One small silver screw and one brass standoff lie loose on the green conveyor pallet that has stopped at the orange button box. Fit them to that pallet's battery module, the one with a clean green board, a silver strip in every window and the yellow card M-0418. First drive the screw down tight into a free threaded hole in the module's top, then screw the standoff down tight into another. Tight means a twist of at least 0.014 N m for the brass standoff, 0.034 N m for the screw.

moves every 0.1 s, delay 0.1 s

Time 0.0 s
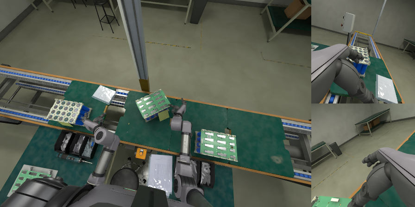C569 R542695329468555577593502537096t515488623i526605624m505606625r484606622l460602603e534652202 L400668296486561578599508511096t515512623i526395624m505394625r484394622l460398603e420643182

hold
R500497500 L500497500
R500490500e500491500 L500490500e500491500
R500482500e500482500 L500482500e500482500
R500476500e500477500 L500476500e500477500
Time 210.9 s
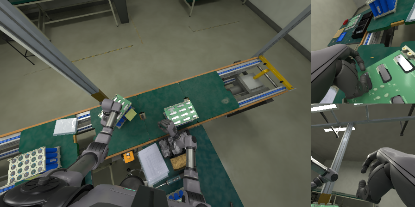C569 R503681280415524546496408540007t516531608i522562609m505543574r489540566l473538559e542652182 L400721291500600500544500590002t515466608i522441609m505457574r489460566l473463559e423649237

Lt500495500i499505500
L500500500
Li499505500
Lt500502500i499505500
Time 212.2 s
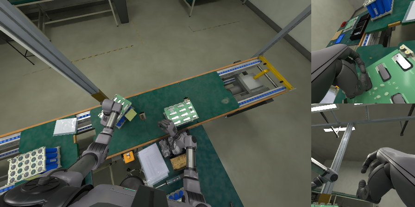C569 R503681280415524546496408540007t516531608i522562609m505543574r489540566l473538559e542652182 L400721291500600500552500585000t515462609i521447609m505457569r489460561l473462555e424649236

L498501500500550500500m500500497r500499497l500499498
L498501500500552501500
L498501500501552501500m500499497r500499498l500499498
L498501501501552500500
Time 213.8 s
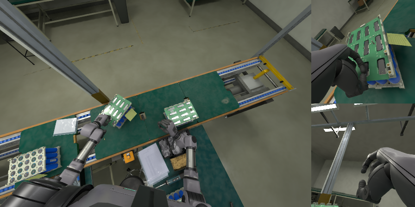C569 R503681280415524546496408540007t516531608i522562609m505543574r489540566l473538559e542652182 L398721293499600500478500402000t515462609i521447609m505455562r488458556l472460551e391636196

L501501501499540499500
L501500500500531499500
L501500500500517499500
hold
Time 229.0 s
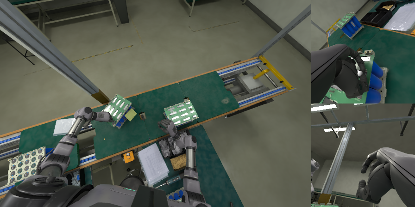C569 R503681280415524546496408540007t516531608i522562609m505543574r489540566l473538559e542652182 L399721293500600500400500491000t516464608i522443609m505456574r489460566l473462559e385634224

L501502500
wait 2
Lt500499500i500501500
Lt500496500i500504500
hold
Lt500501501i500504501
Lt500501500
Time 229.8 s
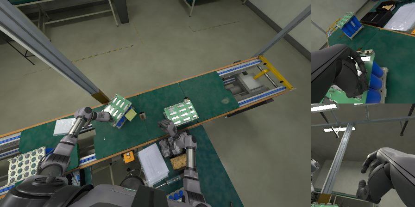C569 R503681280415524546496408540007t516531608i522562609m505543574r489540566l473538559e542652182 L399721293500600500400500491000t516462608i521446609m505456574r489460566l473462559e385634224

Lt500498499i500502499m500500499r500500499
Lt501495498i500503498m500500497r500500497l500500498
Lt501493497i500504497
Lm500500497r500500497l500500497
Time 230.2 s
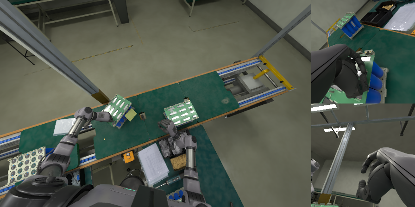C569 R503681280415524546496408540007t516531608i522562609m505543574r489540566l473538559e542652182 L400721293500600500400500491000t516463608i521447609m505456573r489460565l473462559e385634224

Lt501493497i500505497m500500497r500500497
Lm500500497l500500498
Lm500500497r500500497l500500498
hold
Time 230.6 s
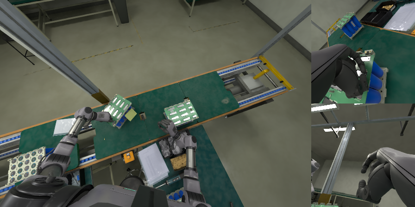C569 R503681280415524546496408540007t516531608i522562609m505543574r489540566l473538559e542652182 L400721293500600500400500491000t516462608i521447609m505456569r489460561l473462556e385634224

Lm500500497r500499497l500499498
hold
Lm500500497r500499498l500499498
hold
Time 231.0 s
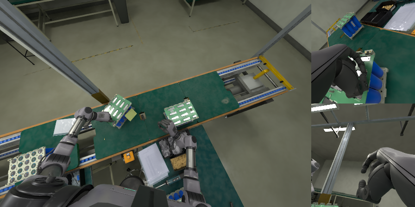C569 R503681280415524546496408540007t516531608i522562609m505543574r489540566l473538559e542652182 L400721293500600500400500491000t516462608i521447609m505456565r488459558l473461553e385634224

Lt501491496i499507496m500499498r500499499l500499498
Lt502486493i499511492l500499499
L500502500500502500500t502484491i499514490
L501501500500508500500r500499499
L501501499500516500500
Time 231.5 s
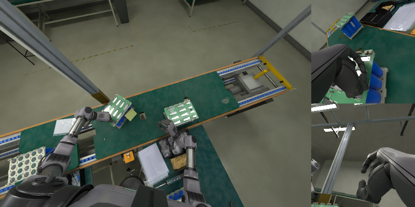C569 R503681280415524546496408540007t516531608i522562609m505543574r489540566l473538559e542652182 L400721293500600500400500493000t515462608i521447609m505455563r488458557l472460551e386634224

L501502500500522500500t503484491
L501501500500525500500
L501501499500527500500
L501502499500526500500
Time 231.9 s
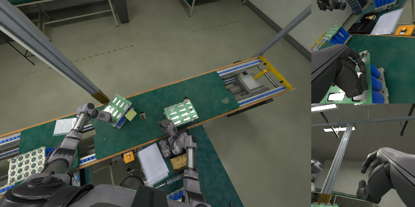C569 R503681280415524546496408540007t516531608i522562609m505543574r489540566l473538559e542652182 L400721293500600500403500523000t515462608i521447609m505455563r488457556l472460551e390637230

L500502499500517500500
hold
hold
hold
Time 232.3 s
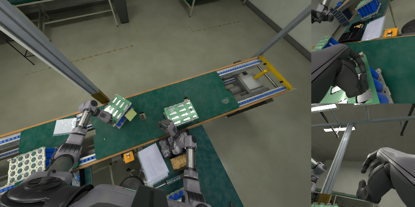C569 R503681280415524546496408540007t516531608i522562609m505543574r489540566l473538559e542652182 L400721293500600500409500542000t516462608i521447609m505455563r488457556l472460551e395638236

L500502499500509500500
L500502499500519500500
L500502499500526500500
L500502499500528501500
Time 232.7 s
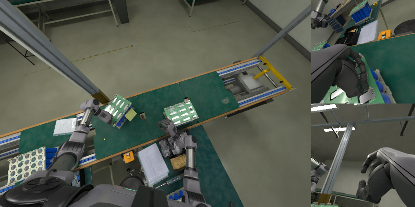C569 R503681280415524546496408540007t516531608i522562609m505543574r489540566l473538559e542652182 L400721293501600500417500556000t516462608i521447609m505455563r488457556l472460551e397639238

L499502498500529501500
L499502498500529500500
L498502498499528500500
L498501498499525501500
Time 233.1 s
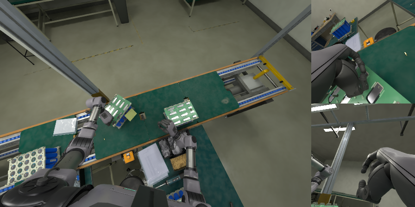C569 R503681280415524546496408540007t516531608i522562609m505543574r489540566l473538559e542652182 L401721292501600500446500584000t516462608i521447609m505455563r488457556l472460551e406641243

L498501499500515501500
hold
L499501500500501500500
hold
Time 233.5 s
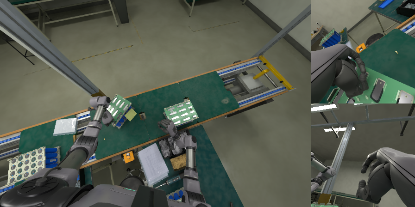C569 R503681280415524546496408540007t516531608i522562609m505543574r489540566l473538559e542652182 L400721292500600500462500592000t516461608i521447609m505455563r488457556l472460551e411643245

hold
Lt502488494i499511493
Lt501496498i500504498
L499500500t500501500i500499500
L499498500
L499492500t500502500
L499487500t500503500i500496500m500501502r500501502l500501502
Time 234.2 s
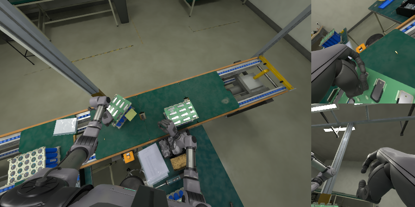C569 R503681280415524546496408540007t516531608i522562609m505543574r489540566l473538559e542652182 L400720292500600500462500593000t516462608i521447609m505455563r488457556l472460551e411643245

L499483499t500506500i501493500m500501506r500502506l500501504
L500482500500498500500t500506500i501493500m500502507r500503507l500501505
L500488501500486500500m500501507r500502506l500501505
L500496501500472500500i500498501m500500505r500501504l500501504
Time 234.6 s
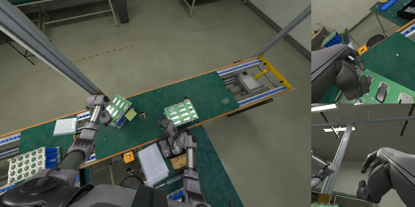C569 R503681280415524546496408540007t516531608i522562609m505543574r489540566l473538559e542652182 L400713292500600500460500592005t516468608i522440609m505457569r489460562l473461556e407643242

L499500501500459500500r500500503
L500500501500452500500m500499502
L499500501500450499500
L499500501501448499500m500500501
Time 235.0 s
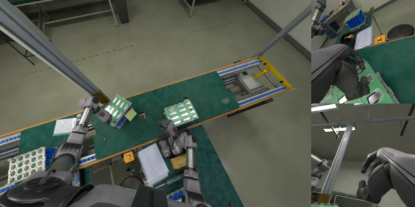C569 R503681280415524546496408540007t516531608i522562609m505543574r489540566l473538559e542652182 L400713292499600500417499555007t516469608i522438610m505456574r489460566l473462559e396639237

L499500502501447499500
L499500501501448499500
L498500501501449499500
L498500501501449499500
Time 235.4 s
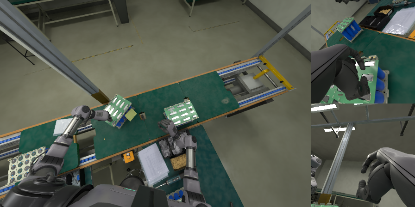C569 R503681280415524546496408540007t516531608i522562609m505543574r489540566l473538559e542652182 L400713293499600499401499486007t516469608i522438610m505457574r489460566l473462559e381631223

L499500501501454499500
L499500501501462500500
L499500500501476500500
hold
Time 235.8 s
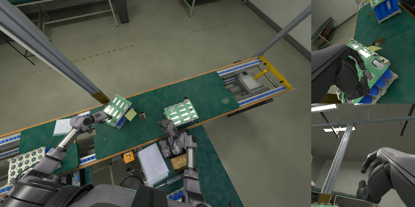C569 R503681280415524546496408540007t516531608i522562609m505543574r489540566l473538559e542652182 L399713293500600499426499433007t516469608i522438610m505457574r489460566l473462559e375625209

hold
L500501500501500500500
hold
L500500500
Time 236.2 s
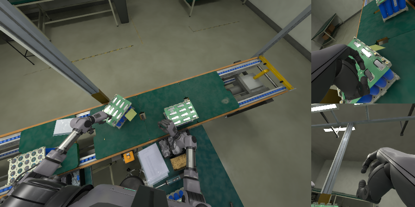C569 R503681280415524546496408540007t516531608i522562609m505543574r489540566l473538559e542652182 L399713293500600500428500430007t516469608i522438610m505457574r489460566l473462559e375625207

L500501501500499500500t500498501i500502500
L500508500500492500500t500499500i500501499
L499516500500485500500t500497499i500503498m500500499r500500499
L500519498500481500500t500499500i500502500m500499500r500500501
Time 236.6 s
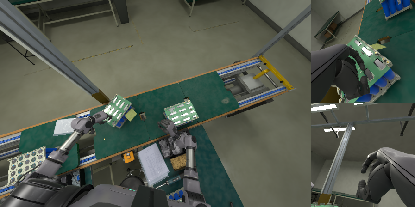C569 R503681280415524546496408540007t516531608i522562609m505543574r489540566l473538559e542652182 L399715293500600500433500425005t516468608i522440609m505457574r489460566l473462559e377627206

L499516499500479500500t500497501i500503501m500500501
L498508499500473500500t500499500i500501500m500501500r500500501
L498503499500465501500i500501500m500501500
L499501498501460501500
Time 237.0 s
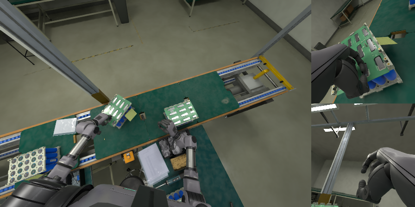C569 R503681280415524546496408540007t516531608i522562609m505543574r489540566l473538559e542652182 L398720293501600499462500407001t516466608i522442609m505457574r489460566l473462559e385633201

L500500498501456501500t500498499i500503499m500500499r500500499
L500500499500453501500t500498500i500501500m500499500
L500500499500448501500i500502499
L500500499501444501500i500499501
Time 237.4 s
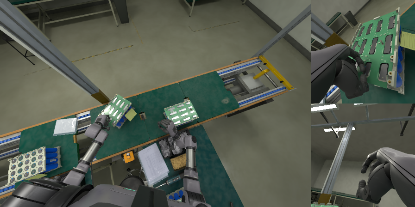C569 R503681280415524546496408540007t516531608i522562609m505543574r489540566l473538559e542652182 L398720292501600499524499403000t516464608i522444609m505457574r489460566l473462559e399640193

L500500498501442501500r500500501
L500500499500443501500
L501500499500441501500i500499500
L501500499499442501500
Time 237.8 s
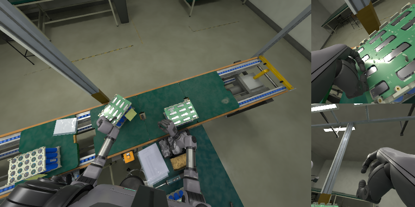C569 R503681280415524546496408540007t516531608i522562609m505543574r489540566l473538559e542652182 L398721291501600501587499450000t516464608i522443610m505456574r489460566l473462559e415648198

L502500498499442501500
L501499499499445501500
L502499499499452500500
L501500500498464500500
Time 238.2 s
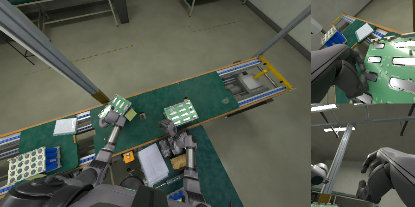C569 R503681280415524546496408540007t516531608i522562609m505543574r489540566l473538559e542652182 L399721291500600501597500526000t516464608i522443609m505456574r489460566l473462559e425652215

L500501500498481500500
L500502500
L500502498499499500500
hold
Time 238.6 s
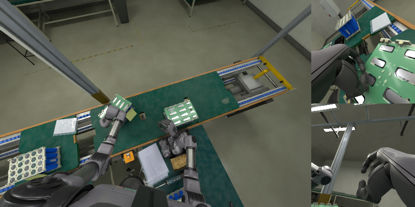C569 R503681280415524546496408540007t516531608i522562609m505543574r489540566l473538559e542652182 L399721291500600500588500548000t516464608i522443609m505456574r489460566l473462559e427652224

hold
Lt499499501i500500501
Lt500496501i500504501
hold
Lt500501500i500504500
Lt500500499i500500499
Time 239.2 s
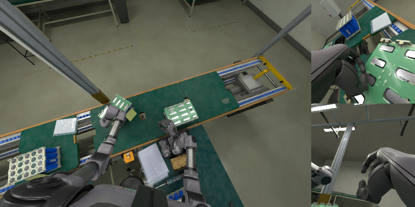C569 R503681280415524546496408540007t516531608i522562609m505543574r489540566l473538559e542652182 L399721291500600500587500549000t516462609i521446609m505456574r489460566l473462559e427652224

Lt500498498i500502498m500500499r500500499
Lt501494498i500503498m500500497r500500497l500500497
Lt501493498i500505498
Lm500500497r500500497
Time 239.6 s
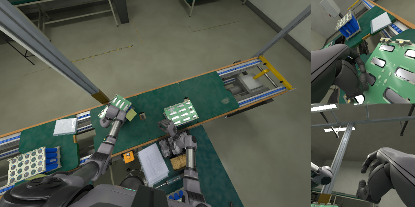C569 R503681280415524546496408540007t516531608i522562609m505543574r489540566l473538559e542652182 L399721291500600500587500549000t516462608i521447608m505456573r489460565l473462558e427652224

Lm500500497r500500497l500500498
Lm500500497r500500497l500500498
Lt501494497i500505497m500500497r500500497l500500498
hold
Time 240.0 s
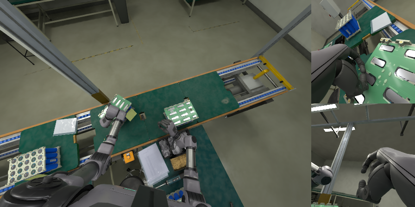C569 R503681280415524546496408540007t516531608i522562609m505543574r489540566l473538559e542652182 L399721291500600500587500549000t516462608i521447609m505456569r489460561l473462555e427652224

Lt501492496i500506496m500500497r500499497l500499498
Lt501487493i499511493m500500497
L500501500500502500500t502484491i499513490m500500497r500499498
L499501500500514500500i499514490m500499498r500499498l500499499
L498501500500529500500t503484491m500499498l500499499
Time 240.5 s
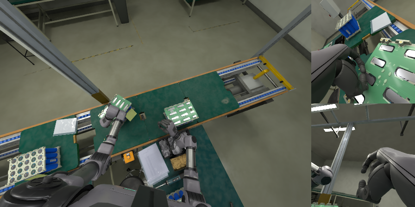C569 R503681280415524546496408540007t516531608i522562609m505543574r489540566l473538559e542652182 L399721291500600500588500548000t515462608i521447609m505456565r488459558l473461553e427652224

L498501500500542500500r500499499l500499499
L498501500500550500500l500499499
L498501500500555500500
L498502501500556500500
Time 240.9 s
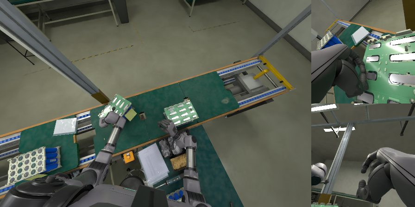C569 R503681280415524546496408540007t516531608i522562609m505543574r489540566l473538559e542652182 L399721291500600500600500498000t516462608i521447609m505455563r488458556l472460551e425652211

L498502502500557500500
L498502502500556500500
L498502501501556500500
L498501501501555500500
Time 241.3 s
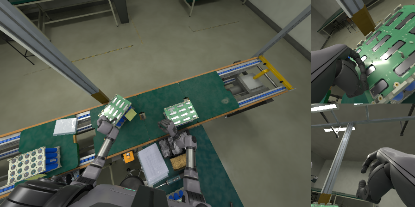C569 R503681280415524546496408540007t516531608i522562609m505543574r489540566l473538559e542652182 L399721292500600499569500428000t516462608i521448609m505455563r488458556l472460551e413647196

L498501501500552500500t500488495i499509494
L498501501500548500500t500490496i500508495m500500501r500500501l500501501
L498501501500545500500
L499502501500544500500t500489495i499510494m500501502r500500502
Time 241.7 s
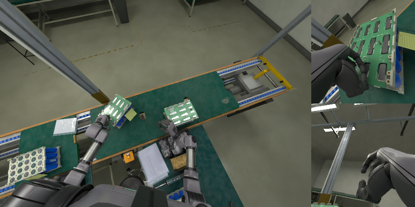C569 R503681280415524546496408540007t516531608i522562609m505543574r489540566l473538559e542652182 L399721292500600499504499400000t517462608i521448609m505455563r488458556l472460551e397639194

L499502502500545500500
L500502502500543499500t499487494i499511492
L500501502500540499500
L500501501500526499500t499486493i499512491r500500499
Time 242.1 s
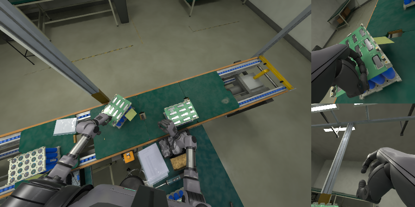C569 R503681280415524546496408540007t516531608i522562609m505543574r489540566l473538559e542652182 L399721293499600500446499416000t518462608i521447609m505456565r488458558l472461552e384633203

L500501501
L500501501500503500500t500485492i499513490m500499499
hold
Lt500487494i499512492r500500499
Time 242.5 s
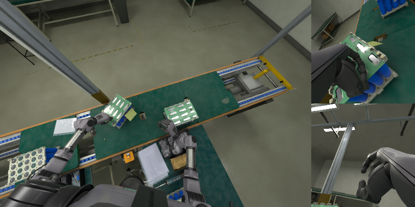C569 R503681280415524546496408540007t516531608i522562609m505543574r489540566l473538559e542652182 L399721293500600499429500430000t517462608i521447609m505456565r488458557l472461552e381631208

Lt500495498i500505497m500501500r500500499
L500500501t500501500i500499500m500501501r500500501
L500499501r500500501
L500498501
L500492501t500502500i500498500
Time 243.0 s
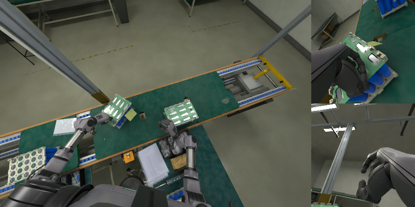C569 R503681280415524546496408540007t516531608i522562609m505543574r489540566l473538559e542652182 L399721293500600499428499430000t518462608i521447609m505456565r488458557l472461552e381631208

L500486501t500504499i501496500
L500481501t500507499i501492500m500500502r500501502l500501502
L501482500t499505500m500501506r500501505l500501504
L501488500t498502501m500500506r500501505l500501505
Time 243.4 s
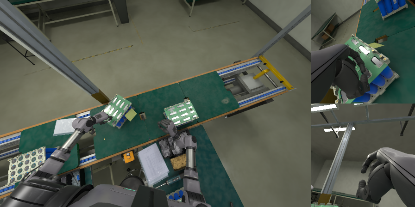C569 R503681280415524546496408540007t516531608i522562609m505543574r489540566l473538559e542652182 L399716293500600500428500430002t518467608i522443609m505456565r488458558l472461552e378628207

Lm500500506r500501505l500501505
Lm500500504r500501504
hold
L500501500500501500500t500498500i500501500l500500501
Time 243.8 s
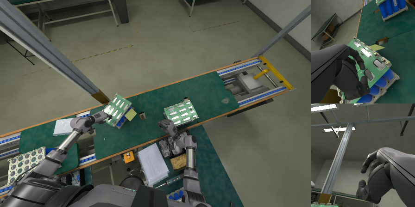C569 R503681280415524546496408540007t516531608i522562609m505543574r489540566l473538559e542652182 L399713293500600500428500430006t516469608i522438609m505457573r489460564l473462558e376626207

L500508500500507500500t500499500i500501500m500500501r500500501
L499516499500514500500t500497499i500502499m500500499r500500499
L500517499500518500500t499500500i500501500m500500501r500500501
L501515500500521500500t500497500i500503500
